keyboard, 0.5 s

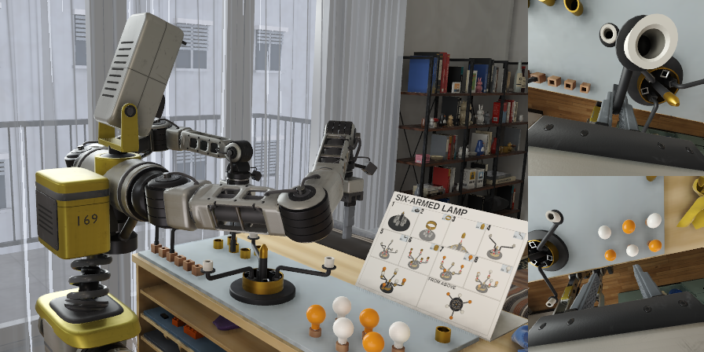R 167 346 1230, 0 100 0, 64 0 -77, 60. L -68 438 1578, -3 100 -1, 63 1 -78, 11. Base. Camera 613, 1 18 98, 100 -3 0

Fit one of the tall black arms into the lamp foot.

L> d92 r15 s51 i1 q1 l1 x11
